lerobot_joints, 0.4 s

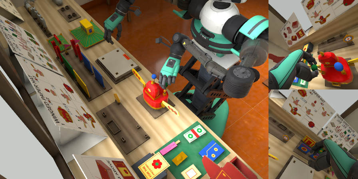R joints 97 76 -70 123 -108 78 -134, 492 -269 263, 6 0 -100, 100 1 6, 22, tips 15 28 125, 24 65 125, 6 65 125, -10 40 66, -21 39 60. L joints 104 29 -95 128 55 -111 118, 422 58 169, 12 9 -99, -89 -42 -15, 19, tips 15 -28 125, 24 -61 126, 6 -63 126, -10 -41 63, -22 -39 58. Torso joints 235. Base. Camera 921 594 1057, -32 -53 -79, -82 57 -5
{"right_j1.pos": 97.2, "right_j2.pos": 76.1, "right_j3.pos": -69.8, "right_j4.pos": 122.6, "right_j5.pos": -108.3, "right_j6.pos": 78.4, "right_j7.pos": -134.0, "right_grip.pos": 23, "right_thumb_x.pos": 14.7, "right_thumb_y.pos": 27.9, "right_thumb_z.pos": 124.6, "right_index_x.pos": 23.9, "right_index_y.pos": 65.4, "right_index_z.pos": 125.4, "right_middle_x.pos": 6.2, "right_middle_y.pos": 65.2, "right_middle_z.pos": 124.9, "right_ring_x.pos": -10.0, "right_ring_y.pos": 40.2, "right_ring_z.pos": 65.7, "right_little_x.pos": -21.5, "right_little_y.pos": 38.8, "right_little_z.pos": 59.6, "left_j1.pos": 104.2, "left_j2.pos": 29.1, "left_j3.pos": -94.8, "left_j4.pos": 127.9, "left_j5.pos": 55.0, "left_j6.pos": -111.1, "left_j7.pos": 117.6, "left_grip.pos": 20, "left_thumb_x.pos": 15.4, "left_thumb_y.pos": -28.2, "left_thumb_z.pos": 124.7, "left_index_x.pos": 23.7, "left_index_y.pos": -61.3, "left_index_z.pos": 125.8, "left_middle_x.pos": 5.9, "left_middle_y.pos": -63.4, "left_middle_z.pos": 125.7, "left_ring_x.pos": -9.6, "left_ring_y.pos": -41.1, "left_ring_z.pos": 63.2, "left_little_x.pos": -21.6, "left_little_y.pos": -39.1, "left_little_z.pos": 57.5, "t1.pos": 234.8, "forward.pos": 0.0, "left.pos": 0.0, "turn_left.pos": 0.0}

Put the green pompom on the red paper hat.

{"right_j1.pos": 97.0, "right_j2.pos": 76.2, "right_j3.pos": -70.0, "right_j4.pos": 122.7, "right_j5.pos": -108.5, "right_j6.pos": 78.1, "right_j7.pos": -133.9, "right_grip.pos": 24, "right_thumb_x.pos": 14.7, "right_thumb_y.pos": 28.7, "right_thumb_z.pos": 124.6, "right_index_x.pos": 23.7, "right_index_y.pos": 65.1, "right_index_z.pos": 125.4, "right_middle_x.pos": 6.2, "right_middle_y.pos": 65.3, "right_middle_z.pos": 124.9, "right_ring_x.pos": -10.1, "right_ring_y.pos": 40.1, "right_ring_z.pos": 65.2, "right_little_x.pos": -21.2, "right_little_y.pos": 38.8, "right_little_z.pos": 59.7, "left_j1.pos": 106.3, "left_j2.pos": 28.5, "left_j3.pos": -99.1, "left_j4.pos": 127.9, "left_j5.pos": 55.3, "left_j6.pos": -108.1, "left_j7.pos": 120.1, "left_grip.pos": 4, "left_thumb_x.pos": 15.4, "left_thumb_y.pos": -33.5, "left_thumb_z.pos": 123.2, "left_index_x.pos": 23.2, "left_index_y.pos": -59.5, "left_index_z.pos": 125.0, "left_middle_x.pos": 5.8, "left_middle_y.pos": -60.0, "left_middle_z.pos": 124.5, "left_ring_x.pos": -9.6, "left_ring_y.pos": -41.1, "left_ring_z.pos": 63.1, "left_little_x.pos": -21.4, "left_little_y.pos": -39.1, "left_little_z.pos": 57.5, "t1.pos": 237.0, "forward.pos": 0.1, "left.pos": 0.1, "turn_left.pos": 0.0}
